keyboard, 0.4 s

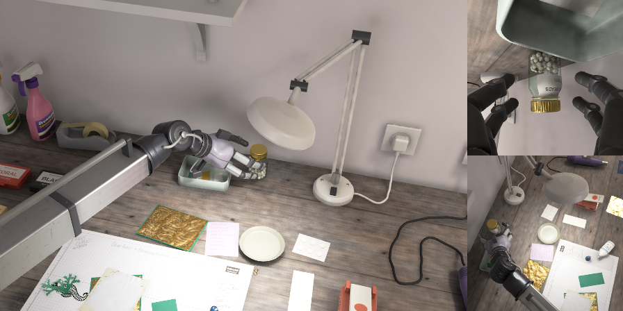R 62 853 1009, 74 57 37, -45 0 89, 75, tips 18 -45 147, 18 45 147, -18 45 147, -18 -45 147. Camera 919, 2 64 77, 100 -3 0

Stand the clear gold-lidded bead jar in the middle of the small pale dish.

> d18 f19 w9 k3 j5 x11 thumb 0 5 0 index 0 -7 0 middle 0 -7 0 ring 0 7 0
